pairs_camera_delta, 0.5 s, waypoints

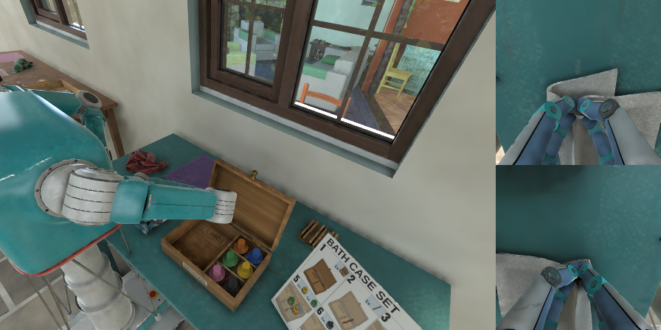R -379 236 917, -10 78 61, -98 2 -18, 2, tips 0 -4 124, 5 0 127, 0 12 122, -14 0 123. L -562 139 1018, -10 78 61, -17 -62 77, 5, tips 0 5 123, 5 0 124, 0 -13 122, -12 0 122. Base. Camera 811, 10 -78 -61

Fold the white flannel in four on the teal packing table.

R: position x=+3 y=-23 z=-9 grip=-2 thumb thumb_x=+0 thumb_y=+25 thumb_z=-19 index index_x=-40 index_y=+0 index_z=-32 middle middle_x=+0 middle_y=-30 middle_z=-22 ring ring_x=+31 ring_y=+0 ring_z=-22 | L: position x=+4 y=-23 z=-10 rotation rx=+0.0 ry=+0.0 rz=+0.1 grip=-5 thumb thumb_x=+0 thumb_y=-22 thumb_z=-16 index index_x=-31 index_y=+0 index_z=-28 middle middle_x=+0 middle_y=+28 middle_z=-20 ring ring_x=+30 ring_y=+0 ring_z=-22 | base forward=+0 left=+0 turn_left=+0.0
